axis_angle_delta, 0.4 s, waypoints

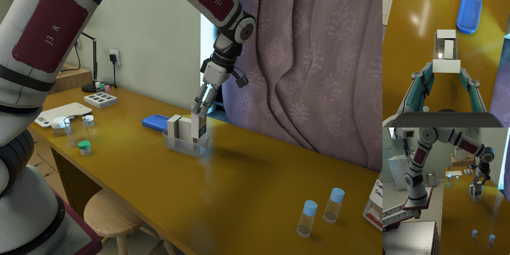R 846 -67 175, -4 35 -93, 98 21 4, 54. Camera 303 -481 455, 67 58 -46, 65 -76 -1

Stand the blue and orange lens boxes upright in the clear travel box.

position: 0.4 0.4 0.0; rotation: -0.63 -0.12 0.76 2.2; gripper: 4.8
